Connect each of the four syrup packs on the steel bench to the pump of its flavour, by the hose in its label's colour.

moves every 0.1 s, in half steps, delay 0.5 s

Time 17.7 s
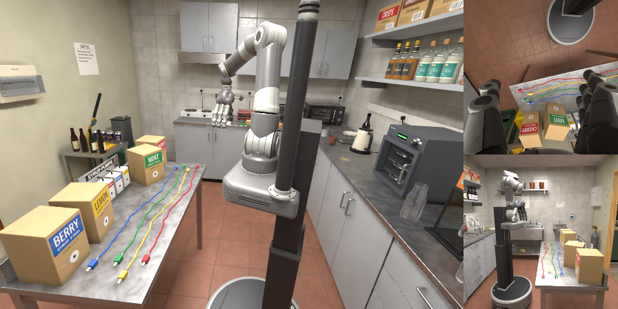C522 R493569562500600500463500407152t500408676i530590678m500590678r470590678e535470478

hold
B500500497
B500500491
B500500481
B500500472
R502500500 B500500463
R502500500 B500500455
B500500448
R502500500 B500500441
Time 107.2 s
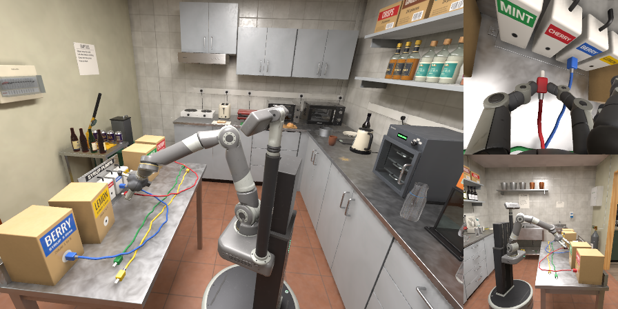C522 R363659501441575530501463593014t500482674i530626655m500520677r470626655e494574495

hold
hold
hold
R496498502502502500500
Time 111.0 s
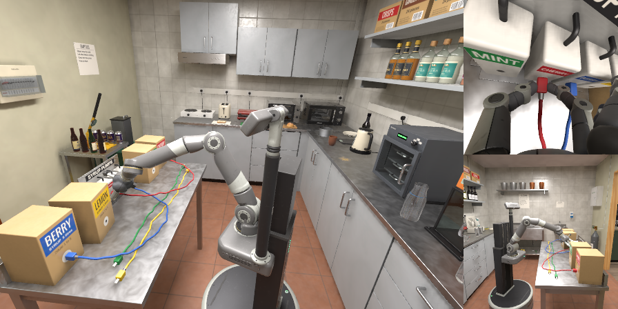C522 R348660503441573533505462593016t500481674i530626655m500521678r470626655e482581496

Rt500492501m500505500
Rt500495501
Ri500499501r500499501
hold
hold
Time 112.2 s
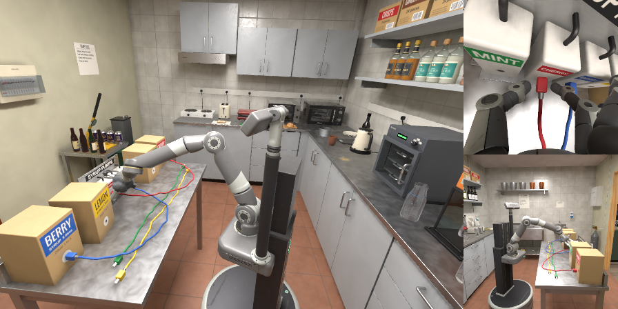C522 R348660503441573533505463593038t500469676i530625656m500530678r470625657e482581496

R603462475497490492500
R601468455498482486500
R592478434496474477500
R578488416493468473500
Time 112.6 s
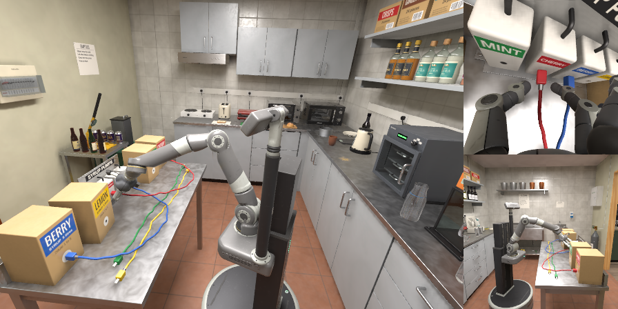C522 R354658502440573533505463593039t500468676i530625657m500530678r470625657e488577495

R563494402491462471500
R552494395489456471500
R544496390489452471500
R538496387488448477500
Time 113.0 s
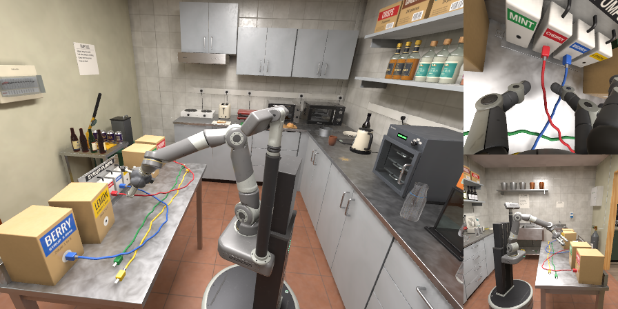C522 R378650494443578526493464593039t500468676i530625657m500530678r470625657e514568483

R533494383486446480500
R531492383485446486500
R529494384483446494500
R529494384480448498500
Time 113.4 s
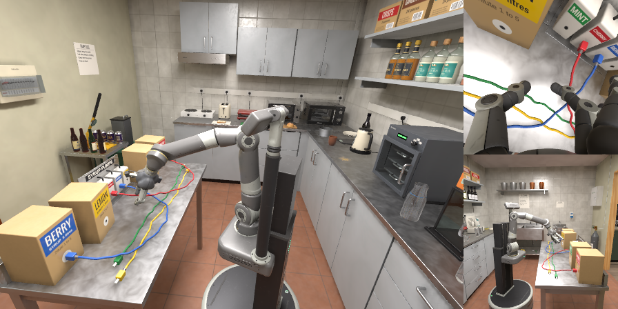C522 R392649472455589506460473588039t500468676i530625657m500530678r470625657e520567477

R529492384476450501500
R531494385473452505500
R533498385473454507500
R528510390475462507500
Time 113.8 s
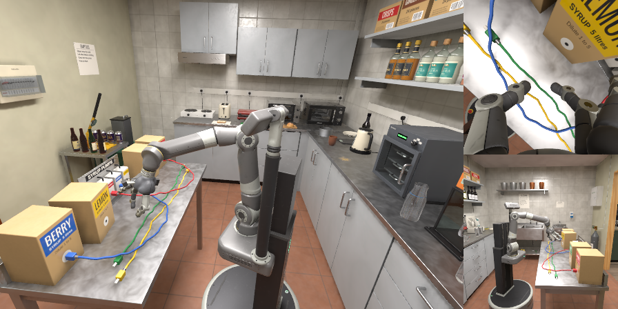C522 R399648450467593486429485569039t500468676i530625657m500530678r470625657e518567478

R521526402479468508500e461508528
R512540425483476506500
R498552460487484505500
R490548483492490503500
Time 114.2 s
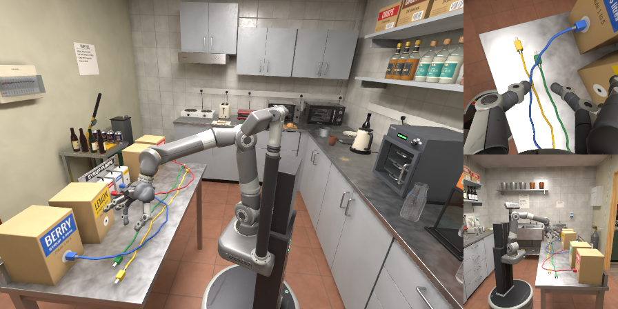C522 R406647424476589460409493540039t500468676i530625657m500530678r470625657e516567479

R489536495
R492520499
R498508500
hold
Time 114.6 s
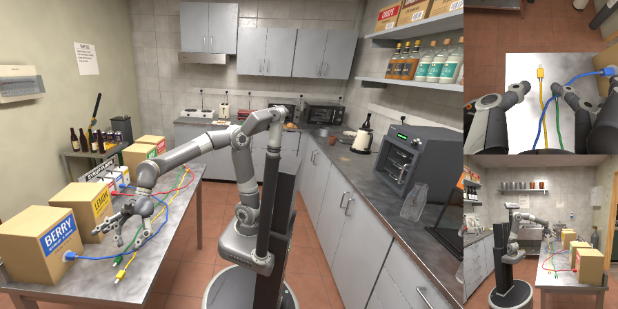C522 R411652403483581443402492518039t500468676i530625657m500530678r470625657e508569484

hold
hold
hold
R497508490
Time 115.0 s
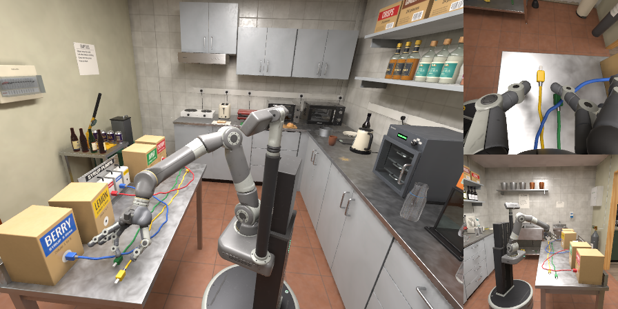C522 R409660401485579440401491513039t500468676i530625657m500530678r470625657e500572488

R492518479
R487530470
R487538468500498500500
R492540477
R497538490
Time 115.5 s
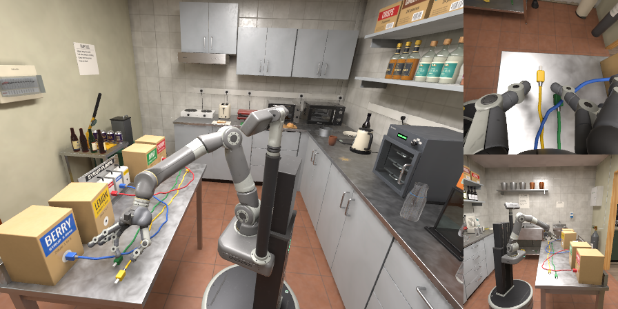C522 R409660401485578440401491514039t500468676i530625657m500530678r470625657e500572489

R500528496
R500518498
R500508500
hold
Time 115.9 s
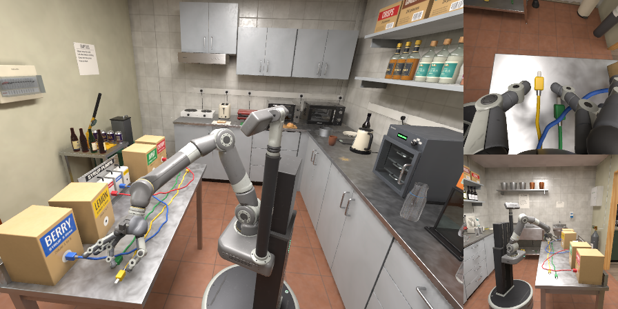C522 R407668394486579440401492512039t500468676i530625657m500530678r470625657e492575489

Rt500499501
hold
hold
Rt500507501m500491500
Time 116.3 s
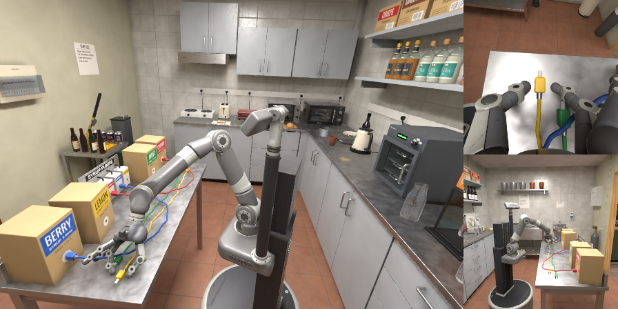C522 R406673393486578439401492513038t500469675i530625657m500530678r470625657e487577489

Rt500511501m500488500
Rt500512500m500488500
Rt500506500m500497500
Rt500510496i500497503m500485494r500498502
Rt500523490i500495504m500465482r500495504
Rt500535481i500493506m500449467r500492507
Rt500536480i500492506m500448465r500492506
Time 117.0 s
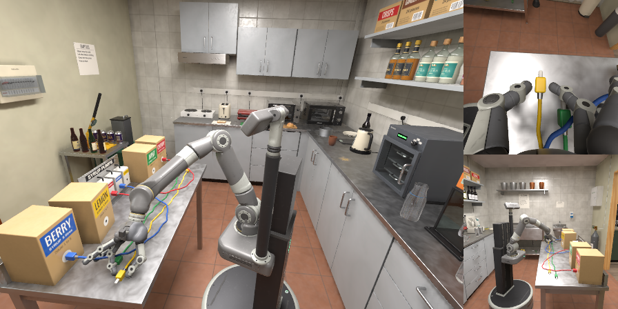C522 R407672393486578439401492513028t500473676i530625657m500524678r470625657e487577489

Rt500536480i500492506r500492506
Ri500492506r500492506
Ri500492505r500492505
Ri500492505m500448465r500492505
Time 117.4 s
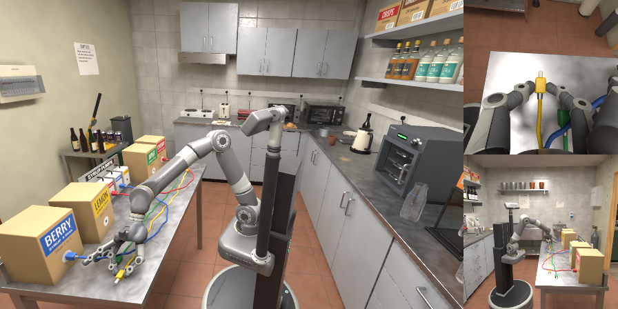C522 R407673393486578439401492513016t500479675i530622659m500518677r470623659e487577489

Rt500535481i500492505r500493505
Ri500514490r500518486
Ri500518487r500518487
Ri500517487r500510492
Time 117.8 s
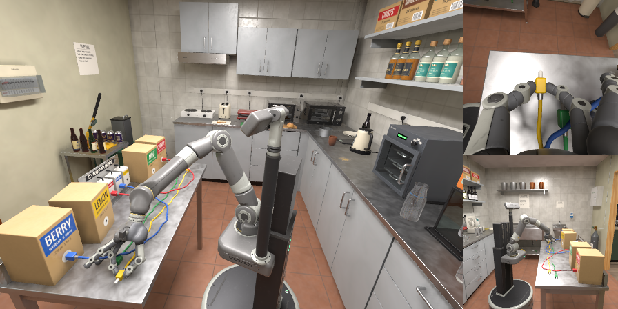C522 R407673393486578439401492513014t500480675i530613666m500518677r470613666e487577489

Ri500509492r500508492
hold
hold
hold
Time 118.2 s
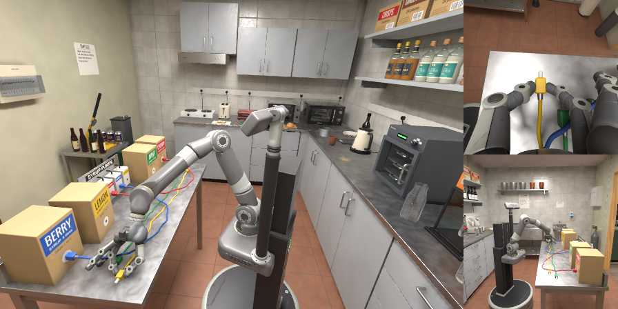C522 R407673393486578439401492513014t500480675i530608669m500518677r470610669e487577489

hold
hold
hold
R502482502
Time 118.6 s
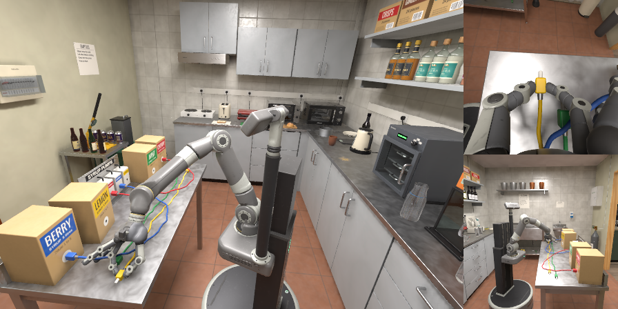C522 R407673393486578439401492513014t500480675i530625656m500518677r470624657e487577489

R504456504500502500500
R503428510504514496500
R499416524509528493500
R489420547511542489500
R476432572513552489500
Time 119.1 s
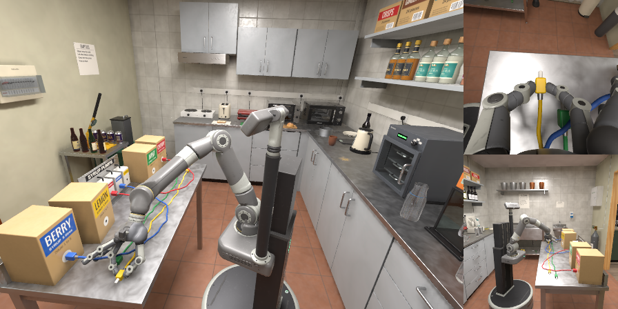C522 R407673393486578440401492513014t500480675i530626655m500518677r470626655e487577489

R471456583511556491500
R475476584509556493500
R477492584509556495500
R481500582506558499500
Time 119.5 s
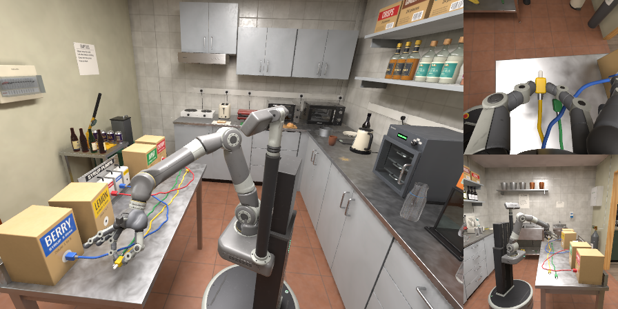C522 R406657397480581445404494528014t500480675i530626655m500518677r470626655e499571484

R483510583504558502500
R485518585502558504500
R482528589499556508500
R479536586499554510500
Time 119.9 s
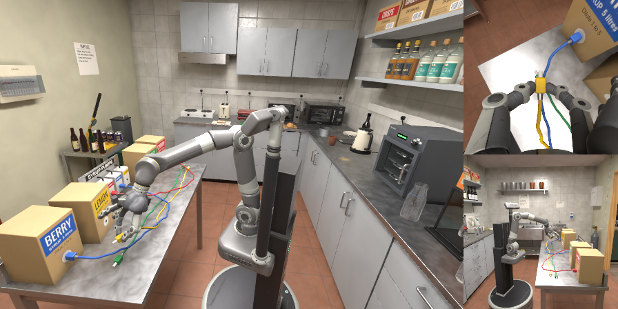C522 R400649416466586463424497565014t500480675i530626655m500518677r470626655e512568478

R460538570499548512500
R442536550497540512500
R439526526497524508500
R447512504500512504500
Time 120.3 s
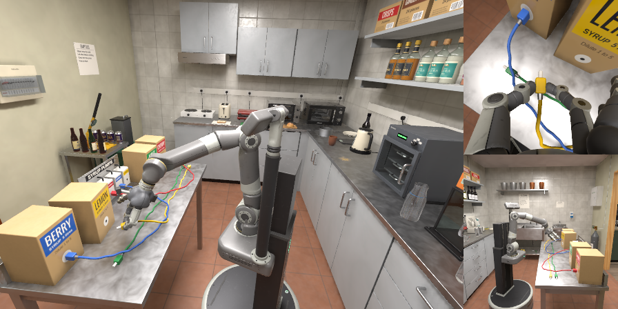C522 R396651435452586483459496591014t500480675i530626655m500518677r470626655e520567476

R464506496
R480502496
R492500499
hold
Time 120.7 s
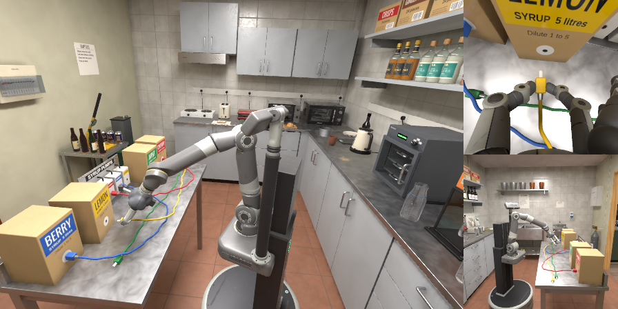C522 R386659449442582498492497600014t500480675i530626655m500518677r470626655e516567478

hold
R500498500
hold
hold
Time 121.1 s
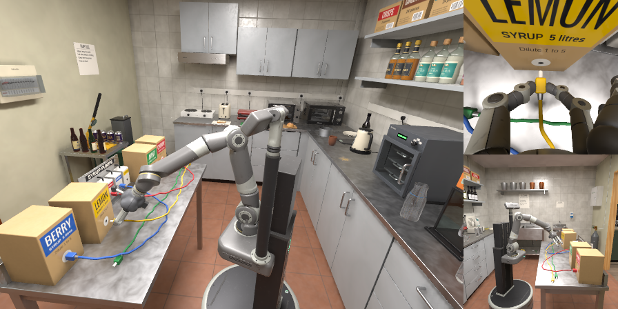C522 R379660449442581500495497600014t500480675i530626655m500518677r470626655e507569481

hold
R496498500
R490498499
R486498500
R484498500
R484500498
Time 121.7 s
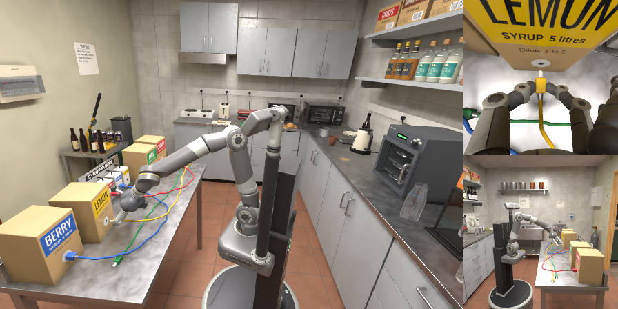C522 R379660449441581500495496600014t500480675i530626655m500518677r470626655e506569481

R484500498
R484500498
R488500499
R492498499
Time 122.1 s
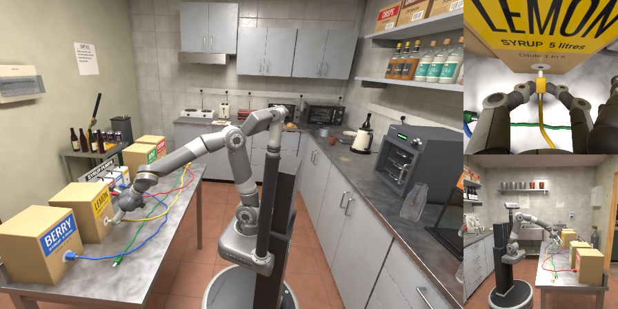C522 R376660449441581500495496600014t500480675i530626655m500518677r470626655e504570481

R492500499
hold
R494500499
R494500499
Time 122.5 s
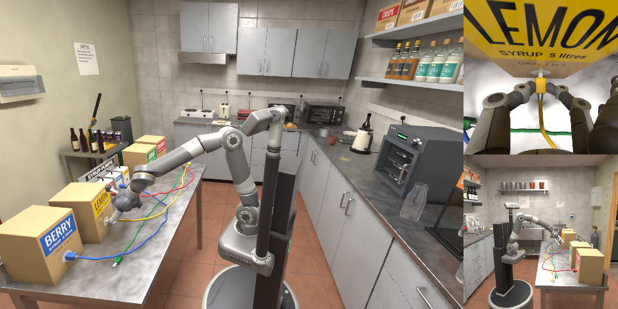C522 R373660449442581500495497600014t500480675i530626655m500518677r470626655e501571482

R480502498e477508512
R462506498
R464506498
hold
